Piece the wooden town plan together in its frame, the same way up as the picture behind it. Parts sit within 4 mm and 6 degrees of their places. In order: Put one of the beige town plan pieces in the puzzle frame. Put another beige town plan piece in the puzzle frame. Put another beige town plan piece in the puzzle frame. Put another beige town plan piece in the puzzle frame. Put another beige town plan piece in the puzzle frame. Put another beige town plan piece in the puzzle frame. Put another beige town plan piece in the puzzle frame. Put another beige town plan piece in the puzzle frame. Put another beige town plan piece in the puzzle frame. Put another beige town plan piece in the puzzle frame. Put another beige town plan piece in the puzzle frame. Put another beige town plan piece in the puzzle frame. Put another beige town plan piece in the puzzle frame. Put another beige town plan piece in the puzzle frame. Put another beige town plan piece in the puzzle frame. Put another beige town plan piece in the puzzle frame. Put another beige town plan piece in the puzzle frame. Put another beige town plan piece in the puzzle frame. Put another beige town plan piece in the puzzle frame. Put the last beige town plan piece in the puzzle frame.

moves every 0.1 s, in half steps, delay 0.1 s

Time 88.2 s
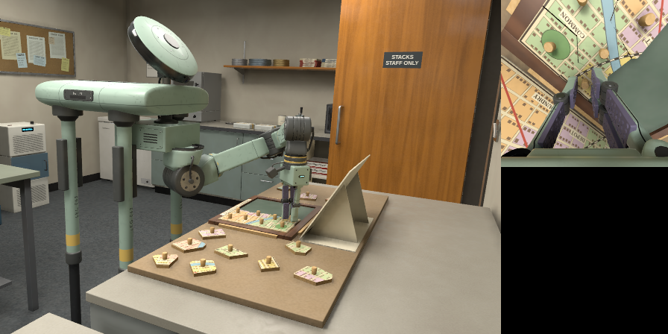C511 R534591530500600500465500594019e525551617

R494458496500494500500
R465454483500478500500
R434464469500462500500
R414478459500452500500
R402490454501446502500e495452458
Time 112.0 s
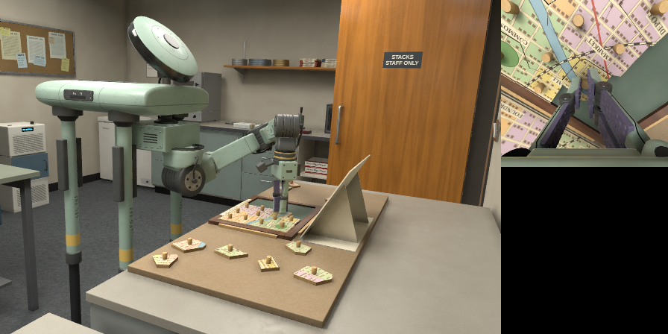C511 R528591545500600501473500596008e515549632

R500502500500500500511
hold
R500500500
hold
hold
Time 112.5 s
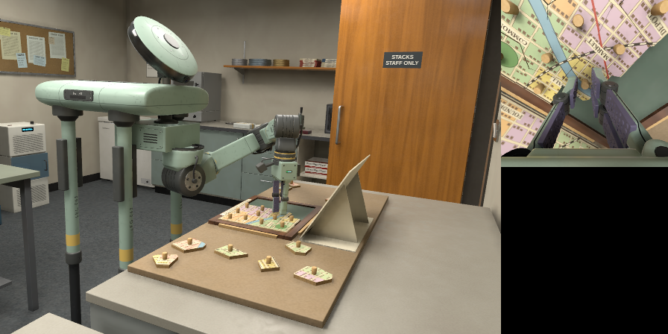C511 R528591545500600500473500596019e515550632

hold
R498474496500496500515
R498450486498492501500
R491452449500484500500
R486468409500476500500
R481484385500468500500e541462396
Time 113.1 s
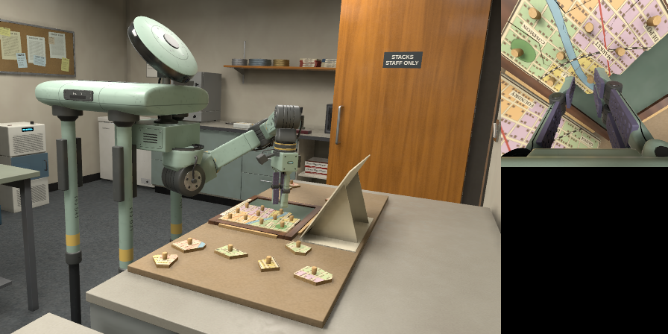C511 R527583537500600500465500594034e518540622

R478496380500464500500e548482386
R479500377499462498500e546498378
R479500373499460498500e541508372
R479502377498460501500e527508376
R479502377497458499500e513500379
